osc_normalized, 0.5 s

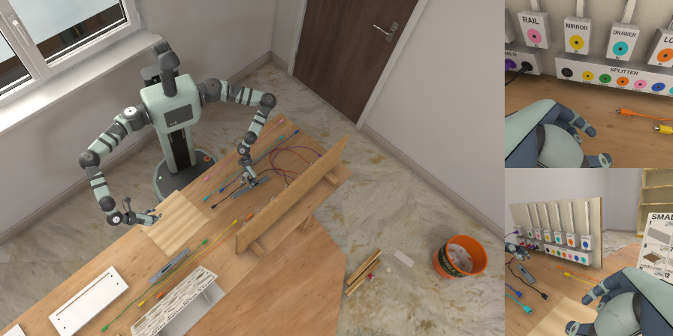R 512 -285 200, -38 69 -62, 87 49 1, 15, tips 13 20 104, 13 59 105, 5 37 62, -8 34 55. L 524 190 97, 37 -66 -66, -66 -69 31, 15, tips 13 -20 104, 13 -59 105, 6 -36 62, -8 -34 55. Base. Camera 1280 -248 1892, -41 25 -88, 45 89 5

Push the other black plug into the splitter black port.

[0.000, -0.004, -0.001, 0.000, 0.000, 0.000, 0.63, 0.000, 0.000, 0.000, 0.000, 0.000, 0.000, 0.000, 0.000, 0.000, 0.000, 0.000, 0.000, -0.081, -0.700, -0.169, 0.255, -0.269, -0.670, 0.63, 0.000, 0.000, 0.000, 0.000, 0.000, 0.000, 0.000, 0.000, 0.000, 0.000, 0.000, 0.000, 0.000, 0.000, 0.000]
